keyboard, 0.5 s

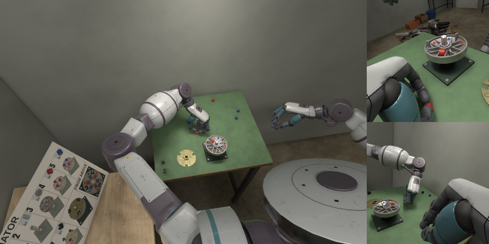R 433 844 584, -49 86 -15, -70 -28 66, 0, tips 21 51 152, 31 65 155, 6 64 154. L 78 1015 657, -8 95 -30, -98 -2 20, 0, tips 24 -42 134, 27 -70 136, 9 -54 85. Base. Camera 1029, 0 81 58, 100 0 0

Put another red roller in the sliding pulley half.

L> a2 r15 s3 l1 x1
